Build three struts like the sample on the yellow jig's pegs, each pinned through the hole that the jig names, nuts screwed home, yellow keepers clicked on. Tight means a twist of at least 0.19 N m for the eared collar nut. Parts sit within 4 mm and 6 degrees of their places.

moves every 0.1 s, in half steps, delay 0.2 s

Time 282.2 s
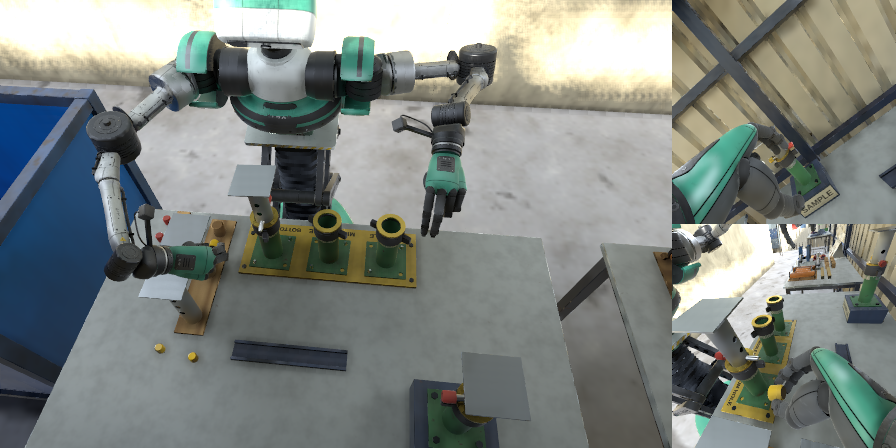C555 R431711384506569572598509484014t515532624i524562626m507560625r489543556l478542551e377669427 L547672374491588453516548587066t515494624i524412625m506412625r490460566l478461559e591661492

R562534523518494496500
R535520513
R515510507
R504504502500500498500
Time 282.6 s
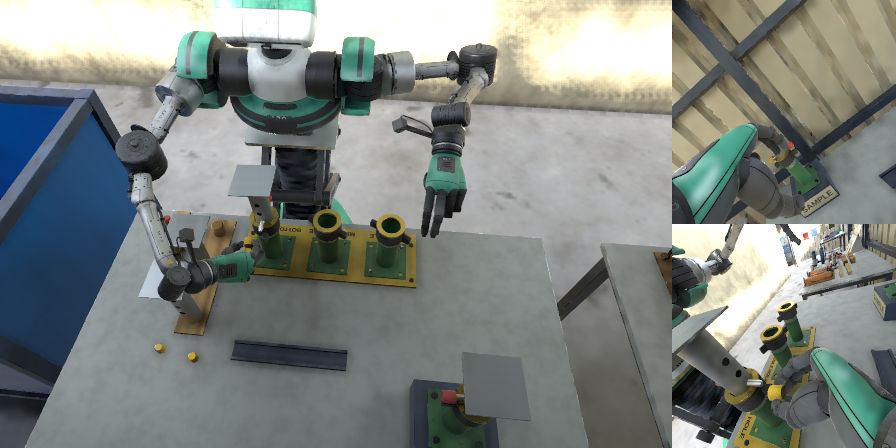C555 R446719389504555584599506491014t515532624i524562626m507560625r489543556l478542551e388676424 L547672374491588453516548587066t515494624i524412625m506412625r490460566l478461559e591661492

R500500500
hold
hold
hold
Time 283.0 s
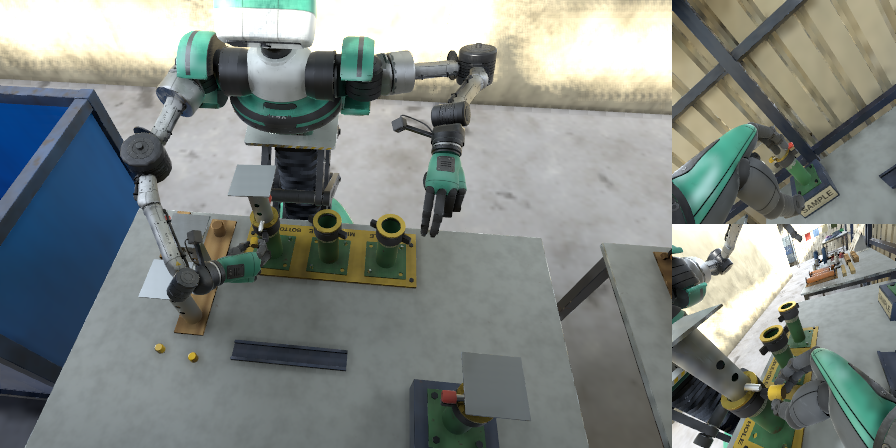C555 R448719390504555584599506491014t515532624i524562626m507560625r489543556l478542551e388676424 L547672374491588453516548587066t515494624i524412625m506412625r490460566l478461559e591661492

R500500504502504500500
R501502510504506500500
R501504514504508500500
R503502514504508500500
R503502514506508499500
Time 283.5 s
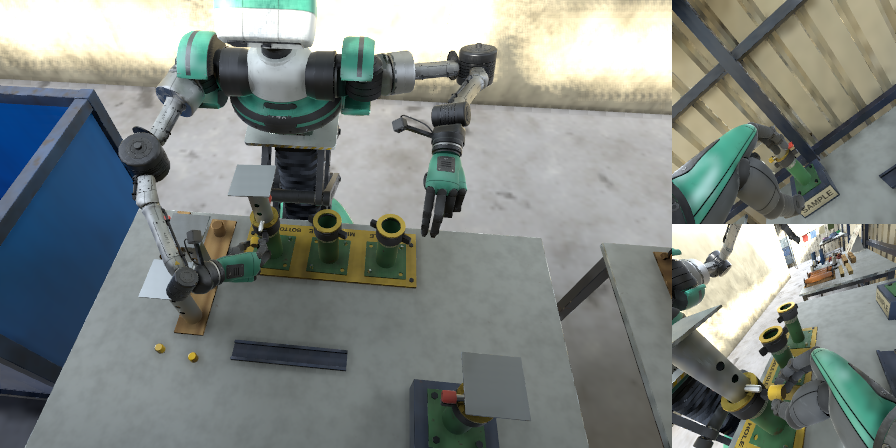C555 R448720391507553584599506489014t515532624i524562626m507560625r489543556l478542551e385677425 L547672374491588453516548587066t515494624i524412625m506412625r490460566l478461559e591661492

R503502514506508499500
R503504514506508499500
R503502514506508499500
R501502516504506500500
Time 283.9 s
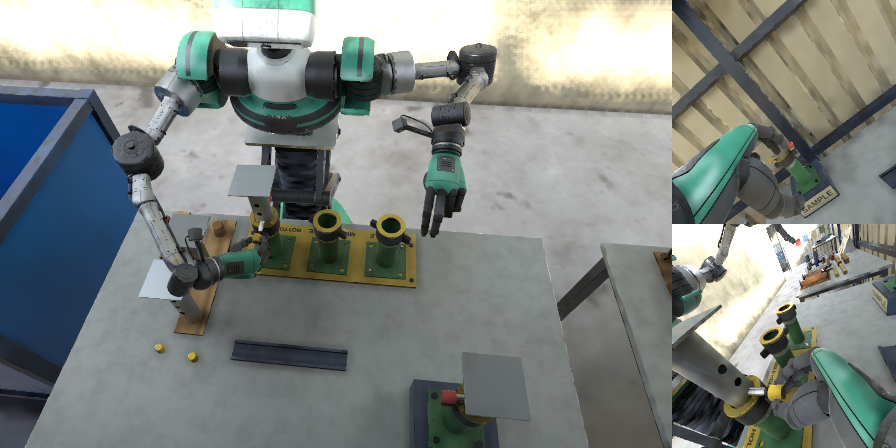C555 R449720394511550586598506483014t515532624i524562626m507560625r489543556l478542551e381678426 L547672374491588453516548587066t515494624i524412625m506412625r490460566l478461559e591661492

R501502516
R501500516
R501500514
R501500514t503512496
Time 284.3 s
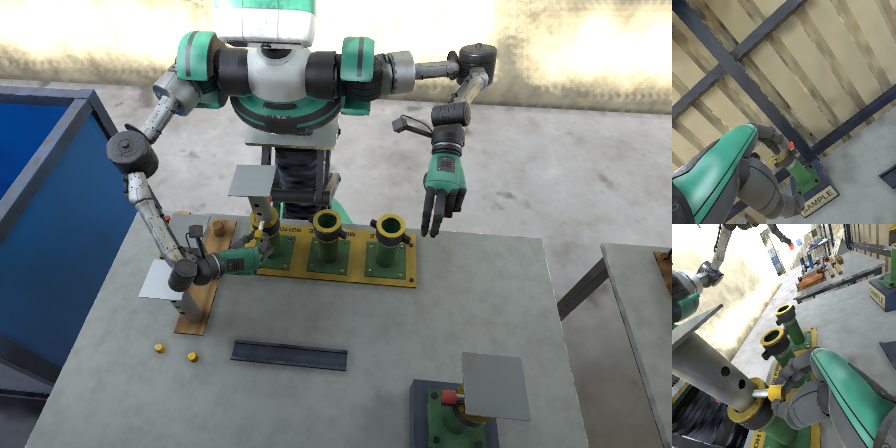C555 R449721397514548586598506480014t515532624i524562626m507560625r489543556l478542551e377678428 L547672374491588453516548587066t515494624i524412625m506412625r490460566l478461559e591661492

R501500514
R501498514
R499498512
hold
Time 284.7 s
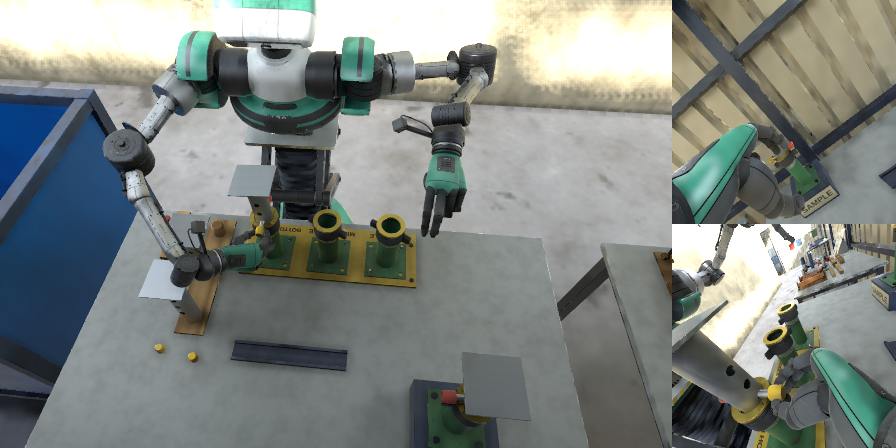C555 R450721400514548586598506480014t516532624i524562626m507560625r489543556l478542551e375678429 L547672374491588453516548587066t515494624i524412625m506412625r490460566l478461559e591661492

R501500506t502514496i498490497m500495498
R502500502t502515496m499494498
R500500498t503517495i498489496m499493497
R500498496
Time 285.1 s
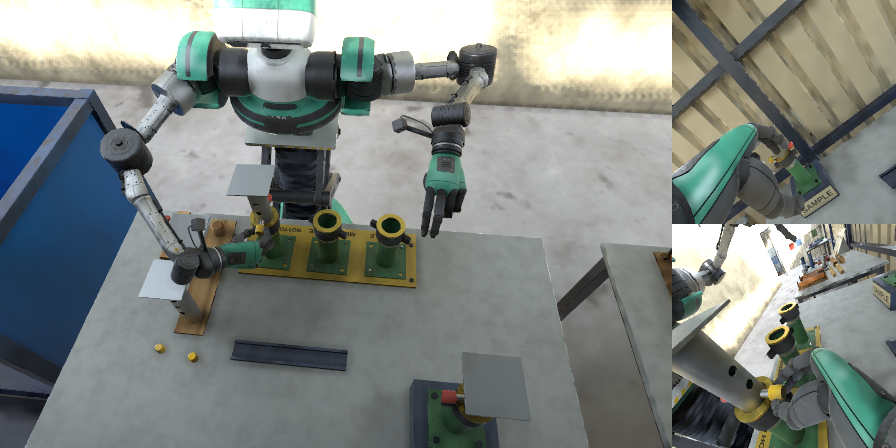C555 R449721401515548586598506480014t515532624i524562626m507560625r489543556l478542551e374678430 L547672374491588453516548587066t515494624i524412625m506412625r490460566l478461559e591661492

R499498494t502512496i499491497m500496498
R499498492t502514496
Rt502515496i498490497m500495498
Rt502517494i498489496m500494497
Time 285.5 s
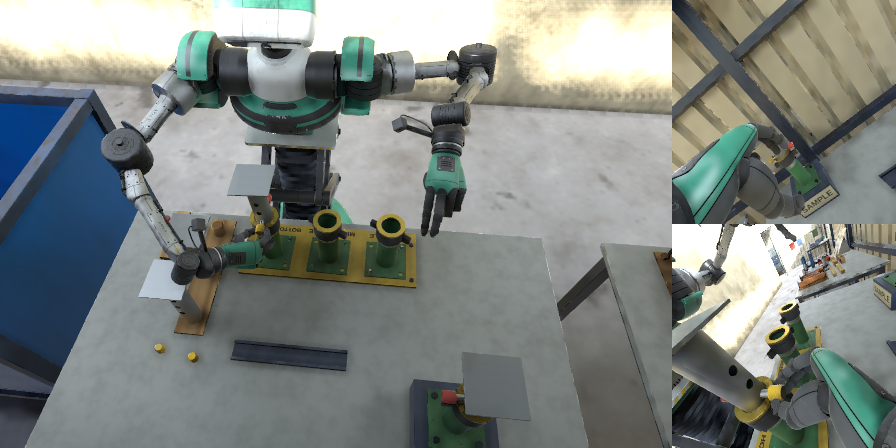C555 R449721400514548586598506480014t516532624i524562626m506560625r489543556l478542551e375678429 L547672374491588453516548586066t515494624i524412625m506412625r490460566l478461559e591661492

hold
hold
Rt501509498i499494499m500497499
Rt500500501i499500500m500500501
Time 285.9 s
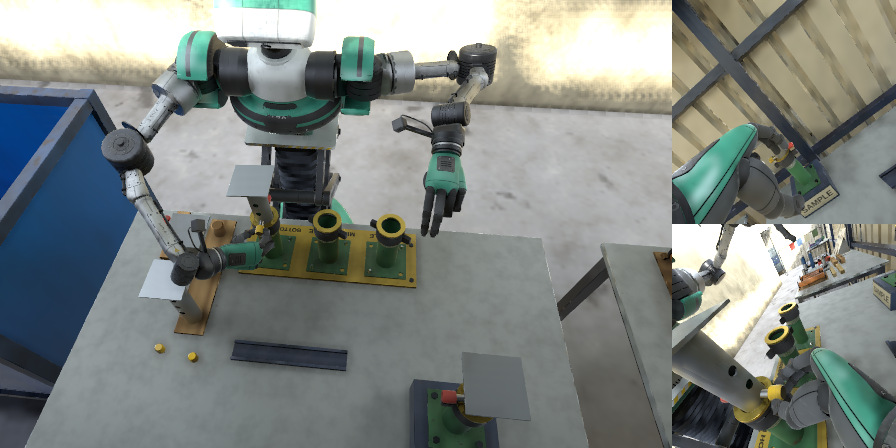C555 R449721400514548586598506480013t515532624i524561626m506560624r489543556l478542551e375678429 L547672374491588453516548587066t515494624i524412625m506412625r490460566l478461559e591661492

R500498496t500499500i500501500m500501500
Rt500499500i500502500m500502500
Rt500499499i500502499m500502499
Rt500498500i500503500m500503500
Rt500492499i500508499m500509500r500499504l500499503
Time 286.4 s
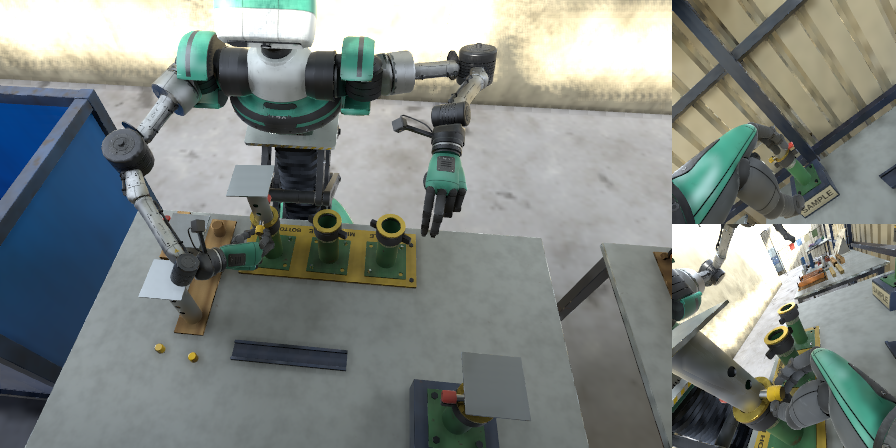C555 R449721400514548586598506480018t515530625i524564626m506562625r489543556l478542551e375678429 L547672374491588453516548587066t515494624i524412625m506412625r490460566l478461559e591661492

Rt500492500i500507500r500499503
Rt500495500r500498507l501498506
Rr500499504l501499503
hold
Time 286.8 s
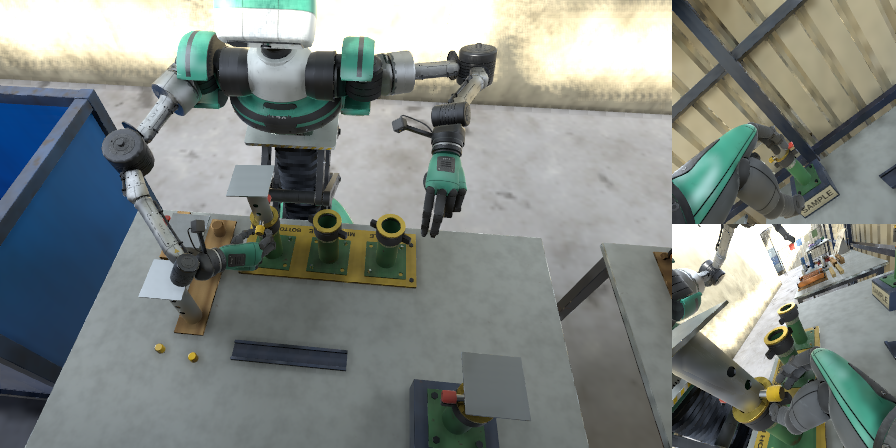C555 R449721399514548586598506480032t515523624i524571625m506570625r490542559l478541553e375678429 L547672374491588453516548587066t515494624i524412625m506412625r490460566l478461559e591661492

Rr500500502l500500502
Rl500500503
Rr500500502l500500502
Rr500500502l501500502
R500500498
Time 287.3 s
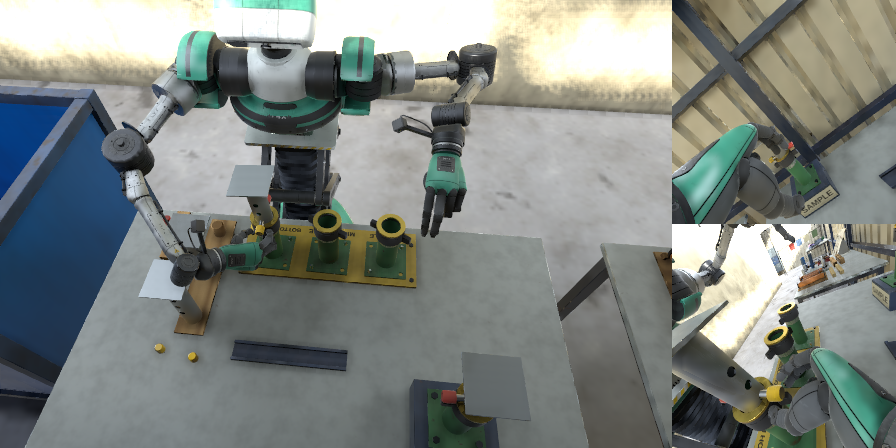C555 R449721399514548586598506480034t515522624i524571625m506571625r490541564l478540558e375678429 L547672374491588453516548587066t515494624i524412625m506412625r490460566l478461559e591661492

R498500482r500500502
R495500464t500497500i500502500m500503501
R485490443492496497500i500503500
R470478436483494493500m500503500
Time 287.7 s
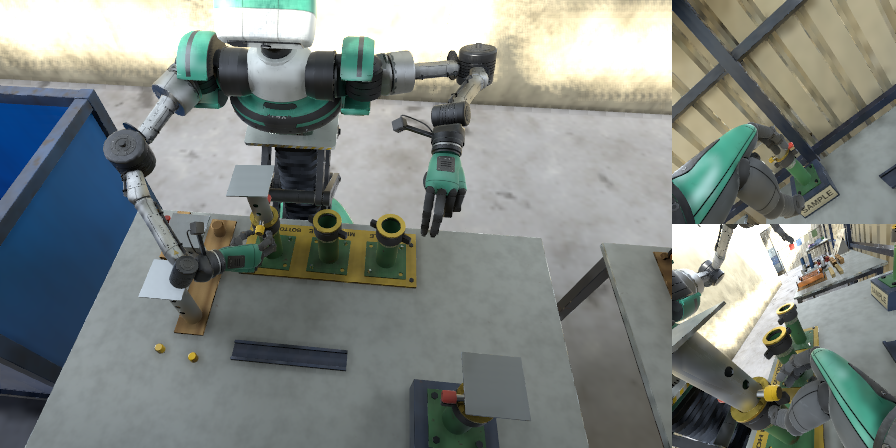C555 R449721396515548586598506480034t515522624i524572625m506571625r490541566l479539559e378678428 L547672374491588453516548587066t515494624i524412625m506412625r490460566l478461559e591661492

R446454454475492492500
R422436485471490490500
R405428514467490491500
R400434533467492491500e398450551
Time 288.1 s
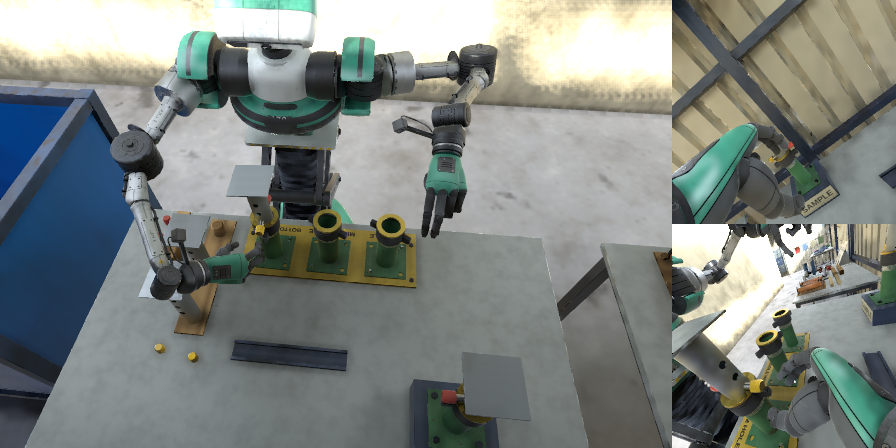C555 R439713387513560579599498485039t515520624i524574625m506574625r490541566l479539559e378674427 L547672373491588453516548587066t515494624i524412625m506412625r490460566l478461559e591661492

R400444547469492493500
R402452555469494495500
R401464561470494497500
R399476567470494499500
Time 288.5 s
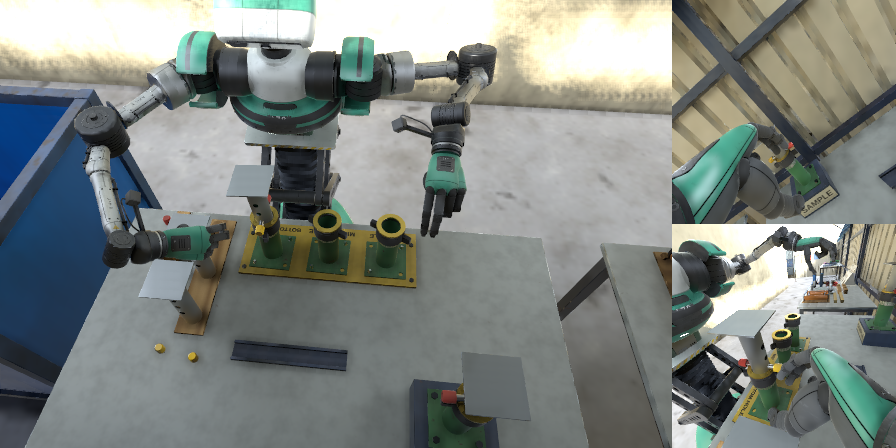C555 R419702395513576564599491491040t515520624i524574625m506574625r490541566l479539559e358665440 L547672374491588453516548587066t515494624i524412625m506412625r490460566l478461559e591662492

R400490571472494500500
R402504573472496502500
R406522572470496503500
R412538572470496505500
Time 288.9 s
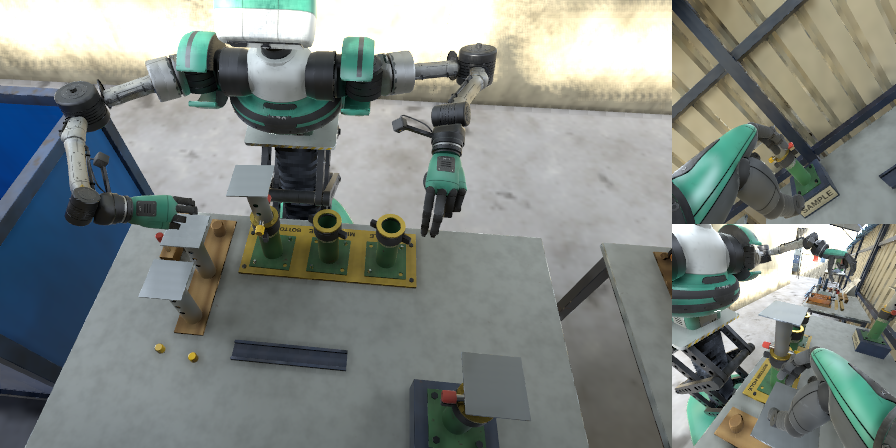C555 R399700408511588546599490496040t515520624i524574625m506574625r490541566l479539559e342663461 L547672374491588453516548587066t515494624i524412625m506412625r490460566l478461559e591662492

R420556569472496506500
R429572562473496508500
R444586551473496510500
R459590540475496510500
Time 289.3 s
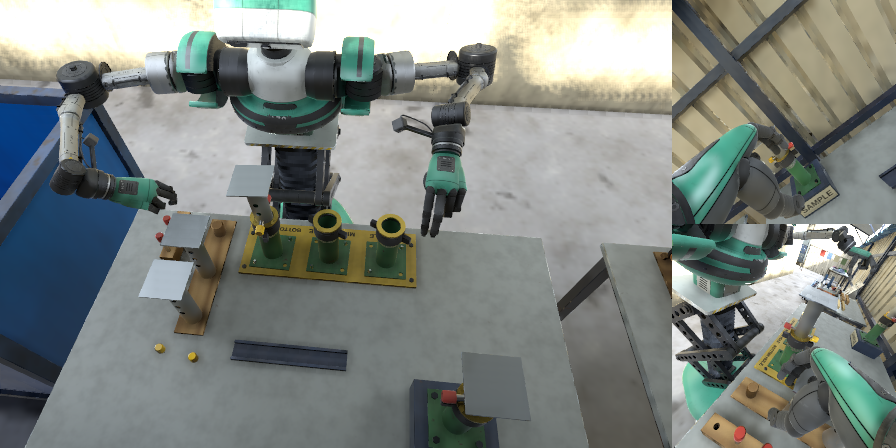C555 R382711420506596527600494501040t515520624i524574625m506574625r490541566l479539559e335665484 L547672374491588453516548587066t515494624i524412625m506412625r490460566l478461559e591662492

R476576524483498508500
R489556513490498505500
R498530504
R500512500
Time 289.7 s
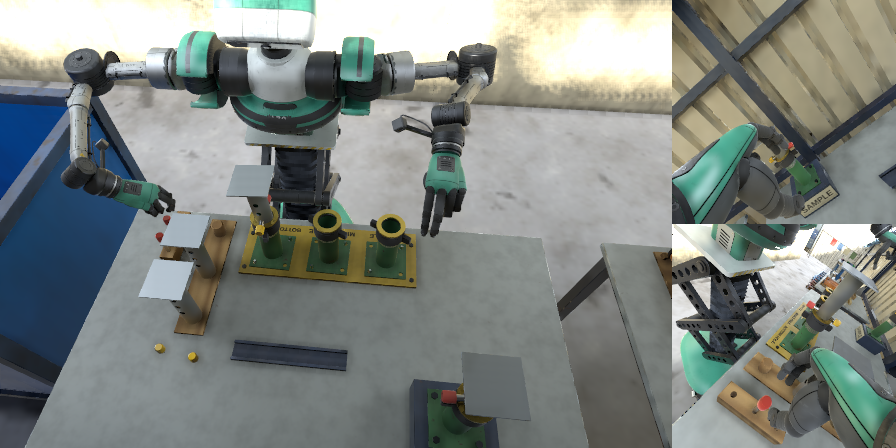C555 R376727426500599515600499503040t515520624i524574625m506574625r490541566l479539559e335665494 L547672374491588453516548587066t515494624i524412625m506412625r490460566l478461559e591662492

hold
hold
hold
R502514500
R502530500
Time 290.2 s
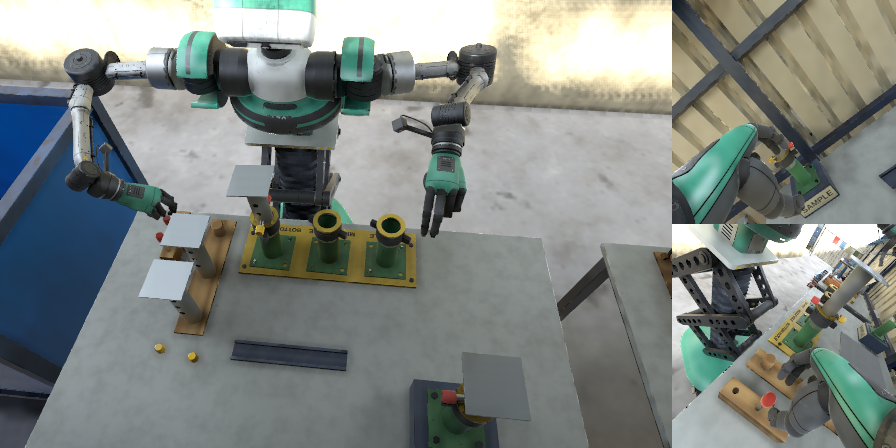C555 R376728426500599514600500503040t515520624i524574625m506574625r490541566l479539559e335665494 L547672374491588453516548587066t515494624i524412625m506412625r490460566l478461559e591662492

R502544500
R500544500
R500540500
R500532500
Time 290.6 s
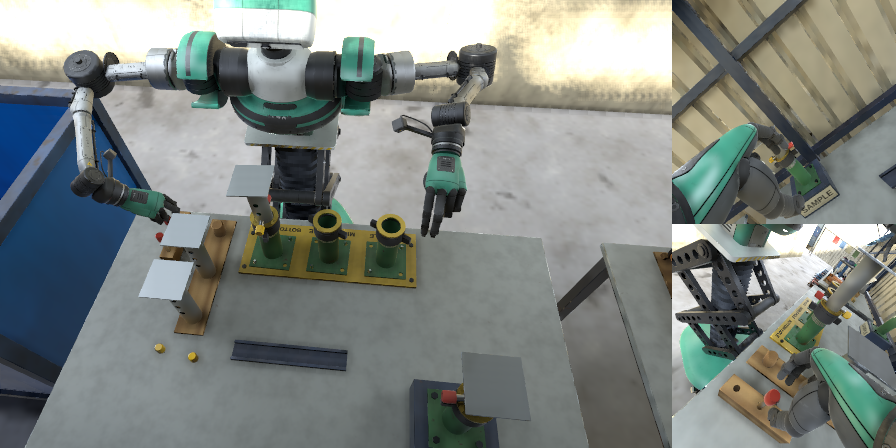C555 R376736425500599515600500503040t515520624i524574625m506574625r490541566l479539559e335666492 L547672374491588453516548587066t515494624i524412625m506412625r490460566l478461559e591662492

R500520502
hold
hold
R500498500t500504500i500497500m500498500
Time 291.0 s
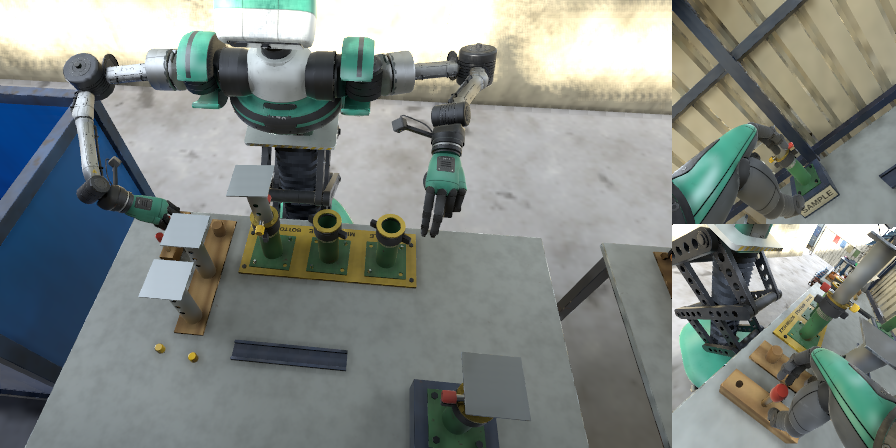C555 R376741426500599514600500503040t515520624i524574625m506574625r490541566l479539559e335667491 L547672374491588453516548587066t515494624i524412625m506412625r490460566l478461559e591662492

Rt500506500i500495500m500495500
Ri500495500
Rt500505500i500495500m500496500
Rt500504500i500495500m500496500
Rt500504500i500495500m500496500
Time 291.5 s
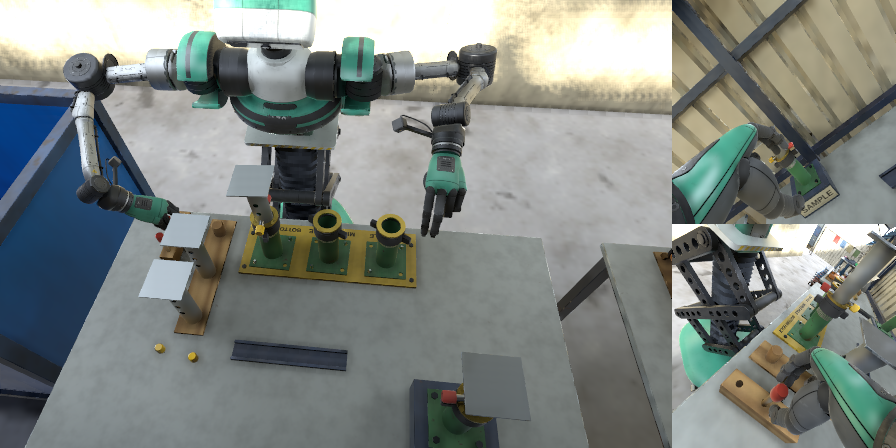C555 R376740425500599514600500503030t515525624i524570625m506570625r490541566l479539559e335667491 L547672374491588453516548587066t515494624i524412625m506412625r490460566l478461559e591662492

Rt500504500i500495500m500496500
Rt500504500i500495500m500496500
Rt500504500i500494500m500496500
Rt499500500i500499500m500496500
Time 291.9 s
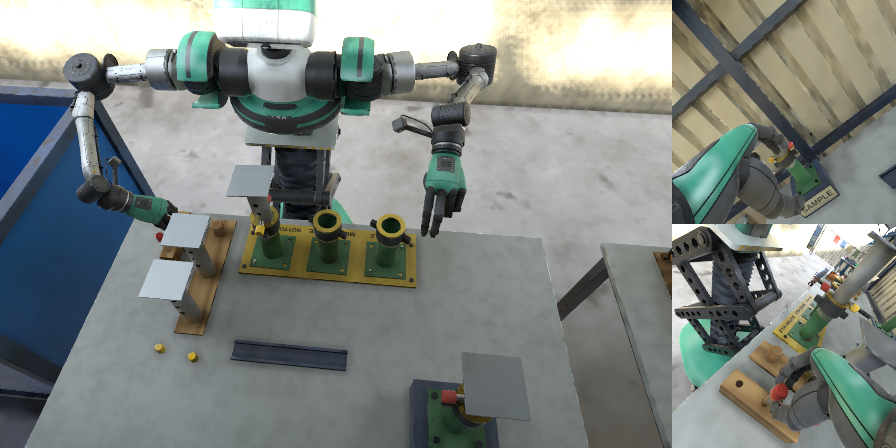C555 R376740425500599514600500503020t515530625i524564626m506565625r490541566l479539559e335667491 L547672374491588453516548587066t515494624i524412625m506412625r490460566l478461559e591662492

Rm500495500
Rm500495500
Rt500502499i499498499m500501500
Rt501508498i499496499m500499499r500500499
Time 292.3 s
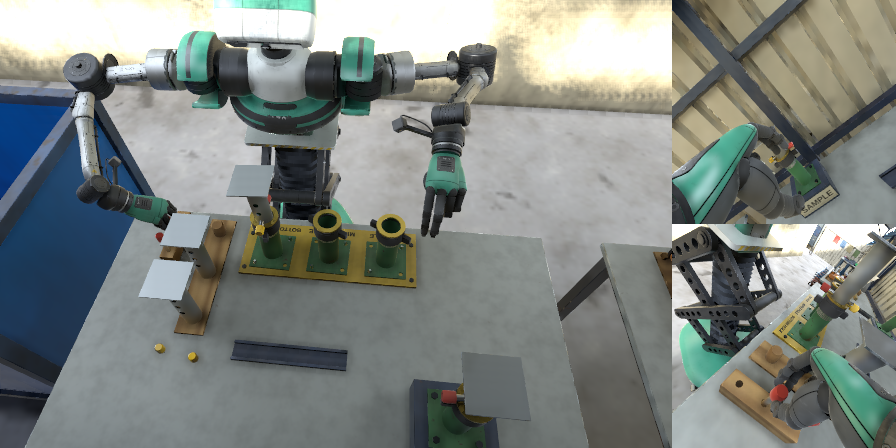C555 R376740425500599514600500503017t515529625i524563626m506561625r490541566l479539559e335667491 L547672374491588453516548587066t515494624i524412625m506412625r490460566l478461559e591662492

Rt501513497i499494498m500498498r500500497l500500497
Rm500496498
Ri499493498r500500497l501500497
Rt501510497m500495498r500500497l501501498
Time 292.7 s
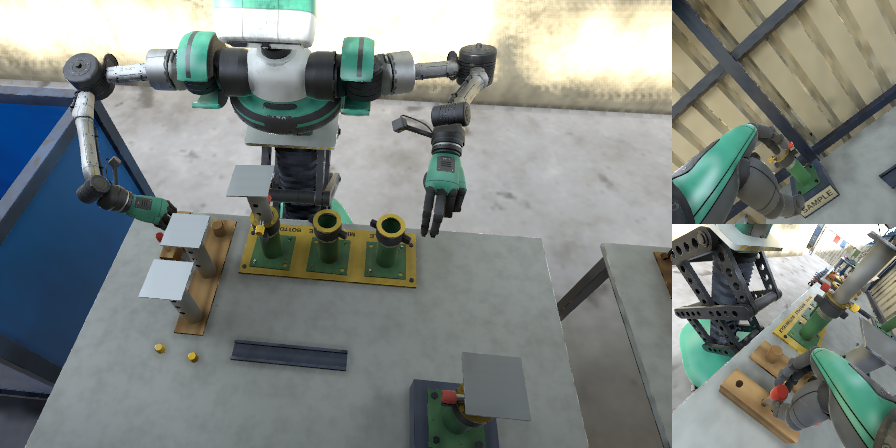C555 R376740425500599514600500503015t515531624i524562625m506561625r490541564l479540558e335667491 L547672374491588453516548587066t515494624i524412625m506412625r490460566l478461559e591662492

Rl501501498
Rr500500497l500500498
Rl500500498
Rr500501497l500500498
R500490500 L492502499502500502500t500503500i500497500m500497500
R500472500r500501497l500501498 L476508496505502508500
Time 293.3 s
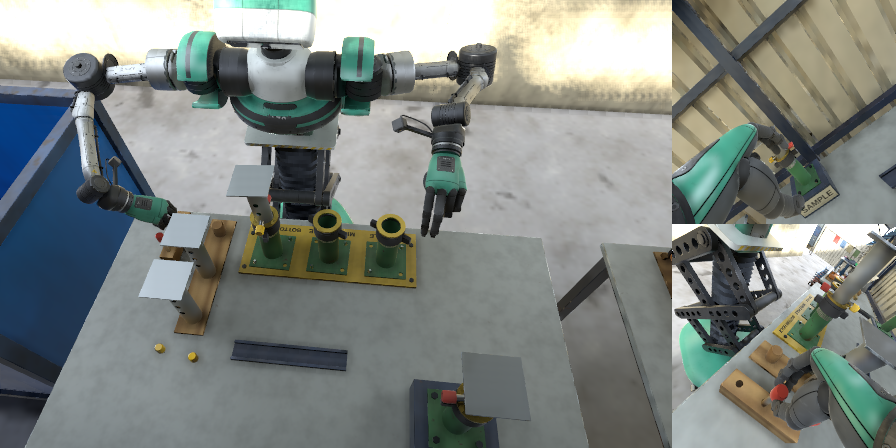C555 R376740425500599514600500503015t515531624i524562625m507560625r490540560l479540554e335667491 L547672374491588453516548587066t515494624i524412625m506412625r490460566l478461559e591662492

R500450500 L449516494507504515500m500498500
R500430500 L425526490512506523500
R500424500498502498500t501511497r500501499l500501499 L405532488514506527500
R500430500497504492500t502513497i499492498m499495498 L396536487515508529500
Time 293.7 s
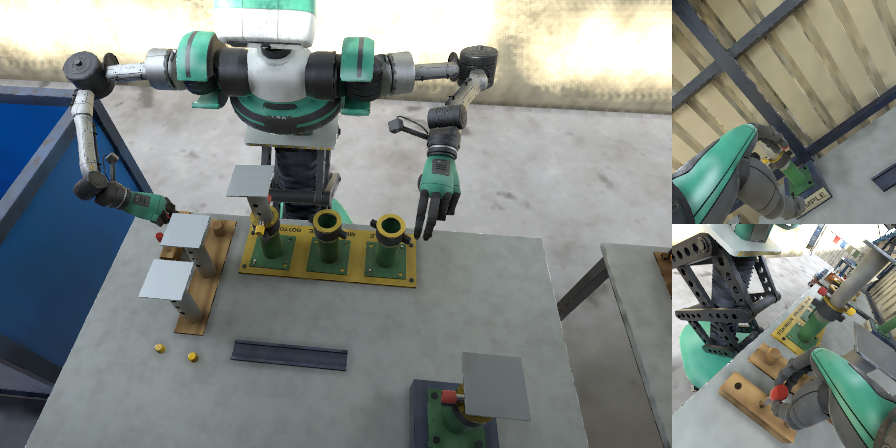C555 R376734426500599514600500503015t515531624i524562625m507560625r490541557l478541552e335666493 L539674373484589457514545588072t515496624i524410625m506410625r490460566l478461559e592662486

R500440500496506480500t502514496m499494498 L395538487515508531500
R502446502493508470500r500501499 L394538485515508533500
R504450502491508465500i498491497 L394538485515508533500
R508452503491510463500e503504532 L394538485515510531500
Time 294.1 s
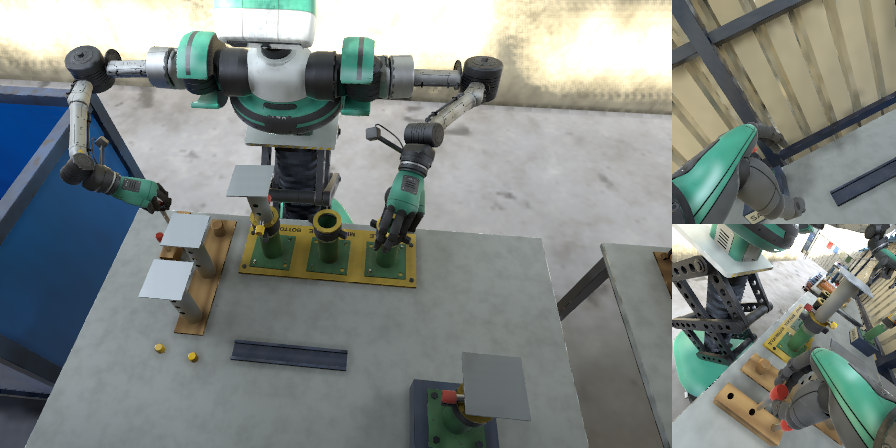C555 R377720425509599511600491500014t515532624i524562626m506560625r490542556l478542551e335664498 L518682371464587468510538592072t515496624i524410625m506410625r490460566l478461559e591663473

R512454503491510463500e505506530 L395540487517510531500e477514424
R514456503491510463500e505504530 L394540485517510531500
R518452502491510461500e502500528 L394534485515510533500
R520460504493512460500 L395544487515510533500
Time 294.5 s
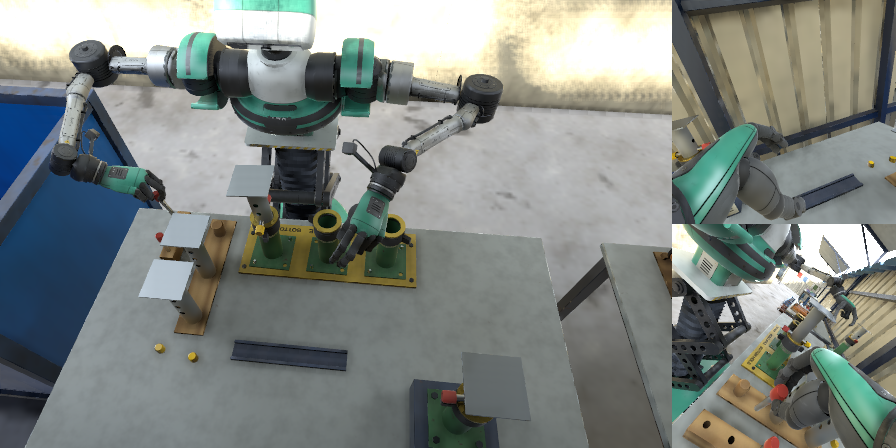C555 R380710426534594503594466495014t515532624i524561626m506559625r490543556l478542551e336665504 L496690368444580481509529595072t515496624i524410625m506410625r490460566l478461559e587666457

R524460502491512461500 L394542485515510533500
R526464502491512463500 L394544485515510533500
R530466499491510463500 L394544483517510533500
R532470499491510463500 L394542485517512533500
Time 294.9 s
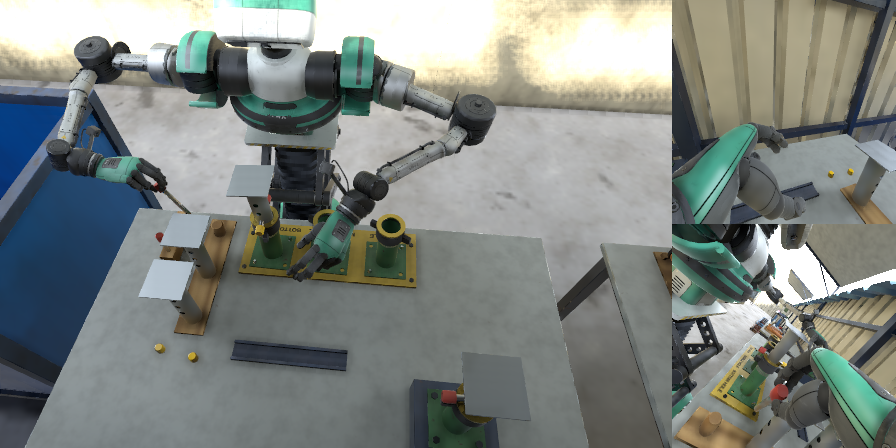C555 R385702426557582493581442491014t515532624i524561626m506559625r490543556l478542551e337665510 L473698366426567494511520597072t515496624i524410625m506410625r490460566l478461559e578673442

R536476499491510461500 L396542483517512533500
R538480499491512461500 L396544483515512533500e427542444
R542486496491512463500 L396544485515512533500e423524442
R544494496491512463500 L398542485517510531500e416486435
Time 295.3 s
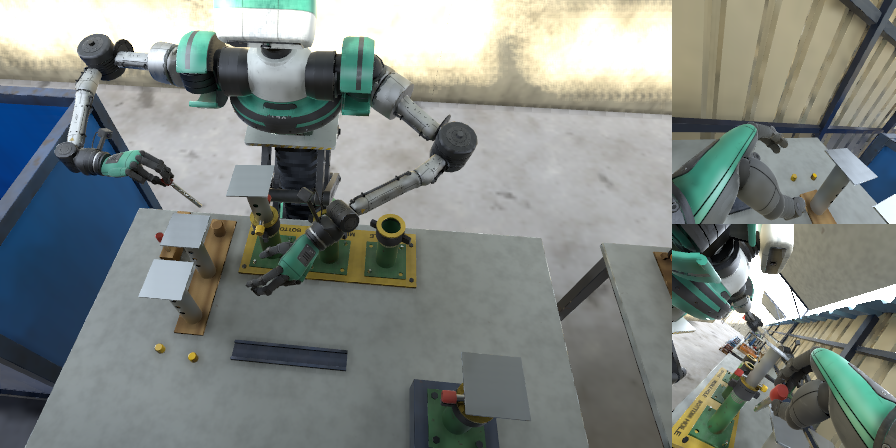C555 R392695425576563484563423491014t515532624i524561626m506559625r490543556l478542551e337666512 L451706363413549508516511598072t515496624i524410625m506410625r490460566l478461559e565682430

R546504494491512463500 L404542482516510529500
R546512494491512461500 L408538480515510529500
R544520492491512461500 L420536483514510527500
R542524492489512463500 L441526489512508521500
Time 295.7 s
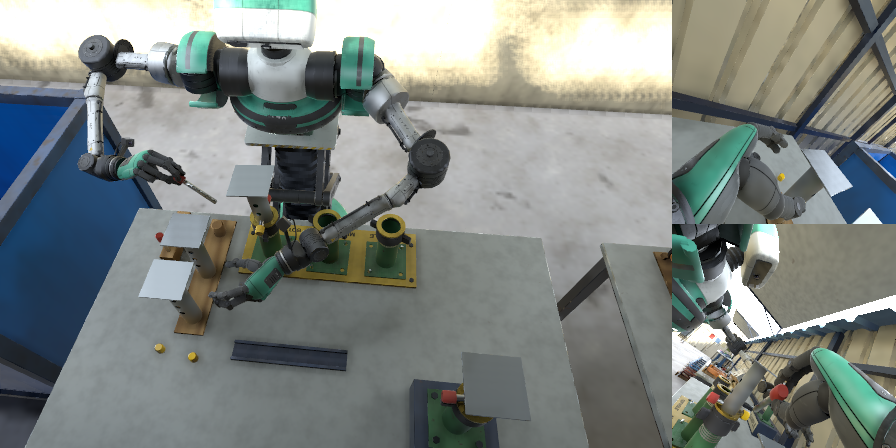C555 R401694423587541473540409492014t515532624i524561626m506559625r490543556l478542551e337667510 L430714361406528521523503597072t515496624i524410625m506410625r490460566l478461559e545676417

R538528493489512465500 L467514493507504511500
R536532495491512465500 L488506497
R528528496491510469500
R520522494494508476500 L502498498
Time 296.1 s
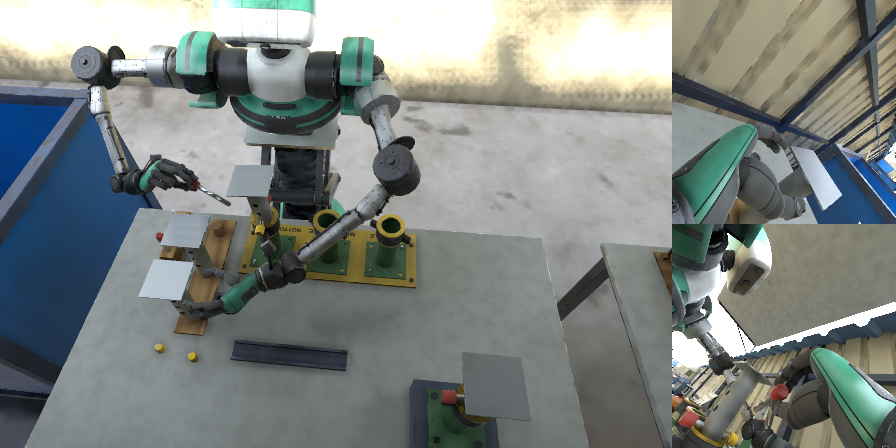C555 R410699421592515464515401496014t515532624i524561626m506559625r490543556l478542551e335669496 L419718360405514527528499596072t515496624i524410625m506410625r490460566l478461559e534677413

R510512497497504486500e503514468
hold
R500500502
R500498500498500500500
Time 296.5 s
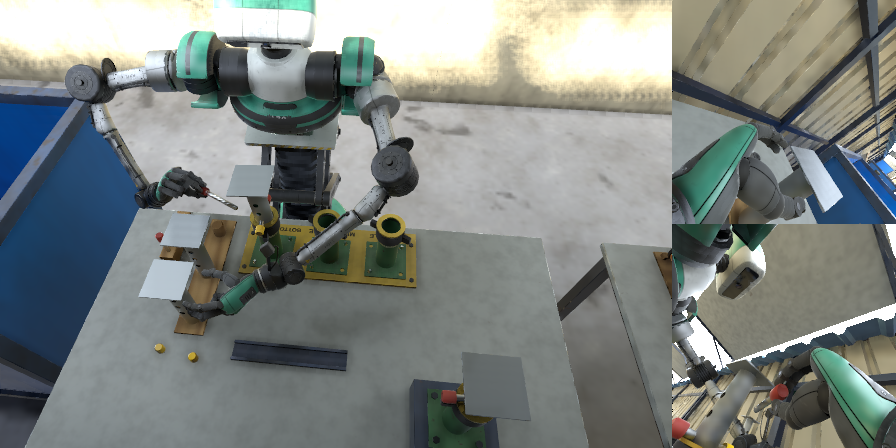C555 R413702420591501459500400499014t515532624i524561626m506559625r490543556l478542551e335672488 L419718359405514527527499596072t515496624i524410625m506410625r490460566l478461559e534678413

L500500500500500502500
hold
hold
L484502505
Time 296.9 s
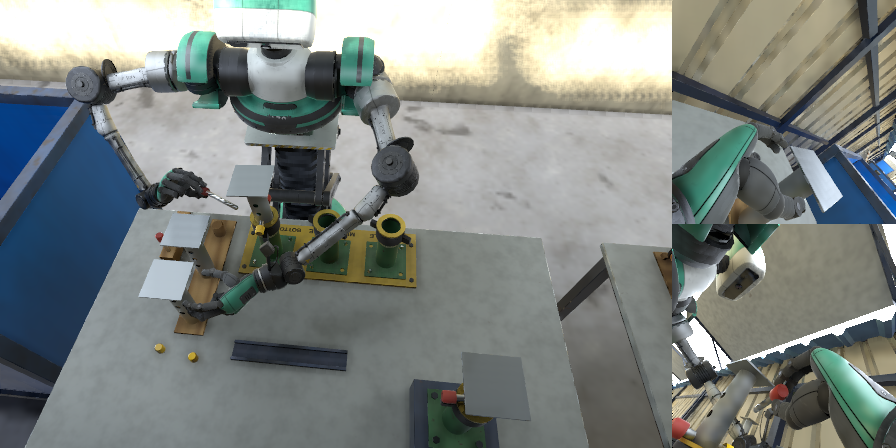C555 R413702420591500459500400500014t515532624i524561626m506559625r490543556l478542551e335672487 L419718359405514527527500596072t515496624i524410625m506410625r490460566l478461559e534678413

L469508513
L447516519
L434520522e454532502
L432518522e452532502
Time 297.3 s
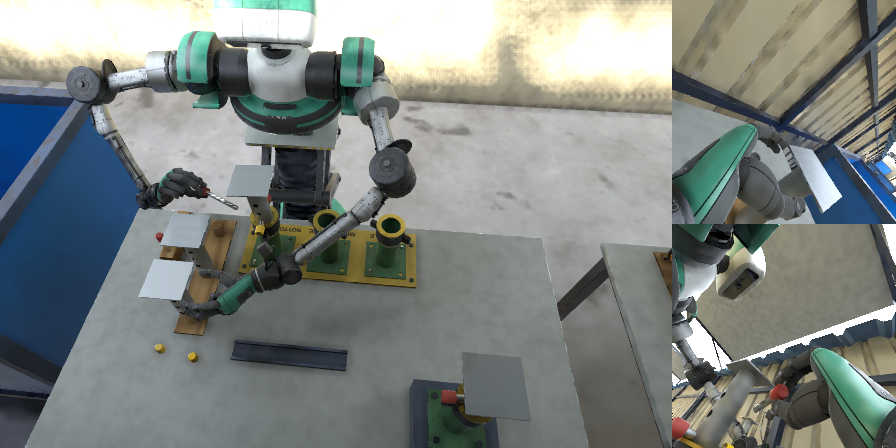C555 R413702420591500460500400500014t515532624i524561626m506559625r490543556l478542551e335672487 L415719361405513527527500596072t515496624i524409625m506410625r490460566l478461559e530681413

L441512517e458528504
L455508512e466524505
L463504509e472518504
L478502506e484510503
